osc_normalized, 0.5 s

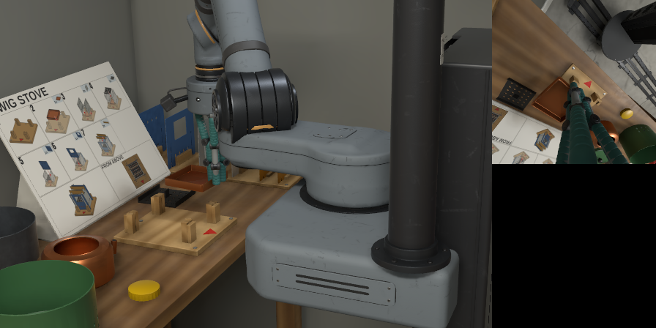R 449 -328 96, 0 0 -100, -99 11 0, 7. Base. Camera -264 1017 638, 41 -85 -32, -91 -42 -3

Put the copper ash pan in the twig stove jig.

[0.127, 0.335, -0.128, 0.000, 0.004, 0.154, 0.99, 0.000, 0.000, 0.000]
